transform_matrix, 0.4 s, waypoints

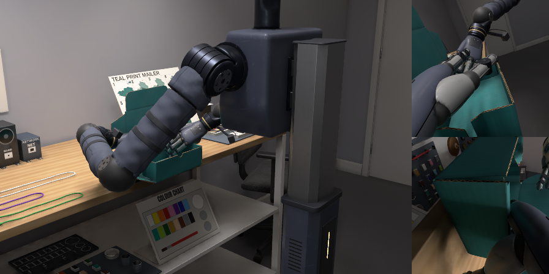R 491 -109 889, 69 2 -72, -3 100 0, 81, tips 15 1 125, 21 100 125, 4 94 126, -13 94 122, -28 94 107. L 422 115 934, -29 -47 -84, -13 88 -45, 49, tips 70 -87 87, 34 -145 94, 6 -157 98, -23 -148 93, -49 -122 84. Base. Camera -639 1066 1418, 62 -73 -28, -76 -65 -1
right matrix: -0.723 -0.026 0.690 0.491 -0.020 1.000 0.017 -0.109 -0.690 -0.001 -0.724 0.889; gripper: 0.081; thumb: 0.015 0.001 0.125; index: 0.021 0.100 0.125; middle: 0.004 0.094 0.126; ring: -0.013 0.094 0.122; little: -0.028 0.094 0.107
left matrix: -0.949 -0.133 -0.286 0.422 0.016 0.884 -0.467 0.115 0.315 -0.448 -0.837 0.934; gripper: 0.049; thumb: 0.070 -0.087 0.087; index: 0.034 -0.145 0.094; middle: 0.006 -0.157 0.098; ring: -0.023 -0.148 0.093; little: -0.049 -0.122 0.084
base: 0.000 0.000 0.000

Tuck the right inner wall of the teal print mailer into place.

right matrix: -0.722 -0.026 0.691 0.490 -0.020 1.000 0.017 -0.111 -0.691 -0.001 -0.722 0.888; gripper: 0.096; thumb: 0.015 -0.012 0.122; index: 0.022 0.107 0.124; middle: 0.004 0.107 0.125; ring: -0.013 0.106 0.122; little: -0.028 0.104 0.103
left matrix: -0.949 -0.133 -0.286 0.421 0.017 0.884 -0.467 0.115 0.315 -0.448 -0.837 0.934; thumb: 0.068 -0.087 0.087; index: 0.034 -0.146 0.094; middle: 0.005 -0.157 0.098; ring: -0.023 -0.147 0.094; little: -0.049 -0.124 0.081
